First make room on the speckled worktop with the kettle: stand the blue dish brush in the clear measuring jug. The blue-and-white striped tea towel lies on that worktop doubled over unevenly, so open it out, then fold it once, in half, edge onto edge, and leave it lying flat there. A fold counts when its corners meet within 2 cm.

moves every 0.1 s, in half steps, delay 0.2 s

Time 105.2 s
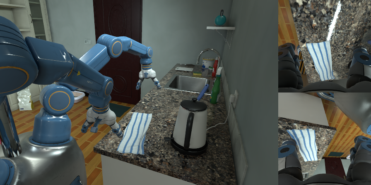C521 R468595399494596529402488516115t500428616i515570617m485571617e448510318 L519591522512599496595488471115t500572616i515430617m485429617e469521462

done
